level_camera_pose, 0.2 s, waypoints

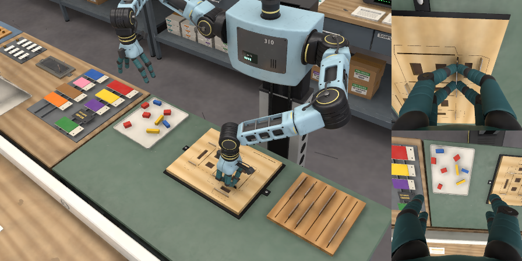R -308 829 1236, 0 100 0, 81 0 -58, 112, tips 19 -66 131, 19 66 131, -19 66 131, -19 -66 131. L 5 1077 898, -6 100 5, -63 0 -77, 0, tips 18 6 130, 19 -6 130, -19 -6 130, -19 5 131. Base. Camera 1124, -7 68 73, 99 10 0
R423707559500600500581500442112t500500500i500500500m500500500r500500500 L501769474494600505437500423000t500500500i500500500m500500500r500500500 B500500500

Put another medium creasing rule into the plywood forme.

L501770474t500481489i500531477m500531478r500468476 B501499500
